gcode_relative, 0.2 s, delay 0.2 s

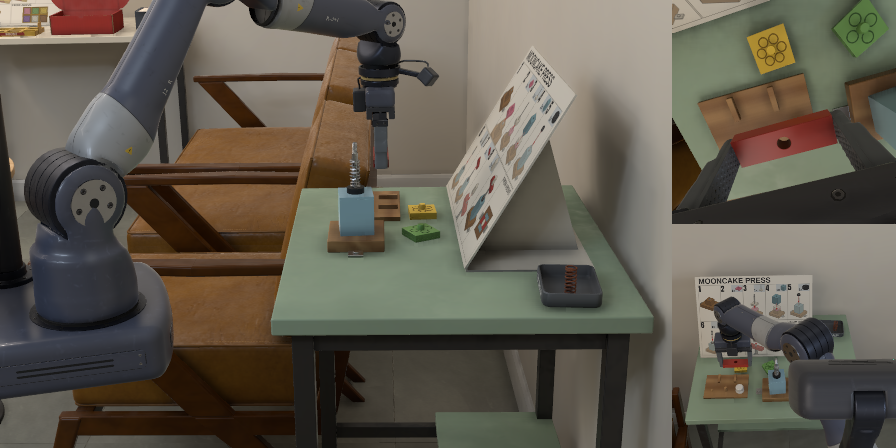R 565 222 109, 0 0 -100, -27 -96 0, 83. Camera 94 -1392 566, 22 92 -33, 97 -24 -2

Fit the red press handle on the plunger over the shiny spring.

G91 G1 X-20.3 Y-31.4 Z26.3 A-0.1 B-0.2 C1.4 S79.6
